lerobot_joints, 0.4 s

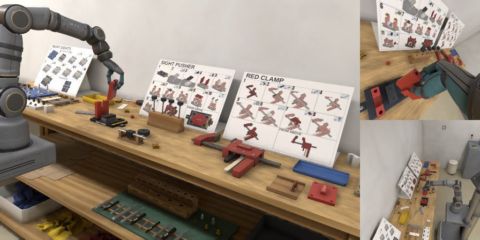R joints -5 4 -10 101 -24 60 67, 472 -82 166, -4 17 -98, 46 -87 -17, 11, tips 13 26 104, 20 49 105, 6 49 105. Torso joints 493. Base. Camera -452 -1025 422, 81 52 -28, 56 -83 7
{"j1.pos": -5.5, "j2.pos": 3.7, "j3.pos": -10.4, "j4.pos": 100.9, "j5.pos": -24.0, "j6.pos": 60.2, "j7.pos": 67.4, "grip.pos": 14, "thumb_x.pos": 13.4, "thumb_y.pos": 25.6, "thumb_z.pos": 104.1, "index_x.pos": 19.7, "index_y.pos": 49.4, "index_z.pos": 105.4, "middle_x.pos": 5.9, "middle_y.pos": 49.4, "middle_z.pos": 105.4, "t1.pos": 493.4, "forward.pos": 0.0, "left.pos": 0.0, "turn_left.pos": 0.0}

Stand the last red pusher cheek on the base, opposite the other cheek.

{"j1.pos": -5.1, "j2.pos": 9.6, "j3.pos": -12.5, "j4.pos": 100.6, "j5.pos": -25.2, "j6.pos": 62.3, "j7.pos": 85.5, "grip.pos": 0, "thumb_x.pos": 15.6, "thumb_y.pos": 39.5, "thumb_z.pos": 99.4, "index_x.pos": 19.2, "index_y.pos": 41.8, "index_z.pos": 103.4, "middle_x.pos": 5.3, "middle_y.pos": 43.4, "middle_z.pos": 102.5, "t1.pos": 493.4, "forward.pos": 0.0, "left.pos": -0.2, "turn_left.pos": 0.0}
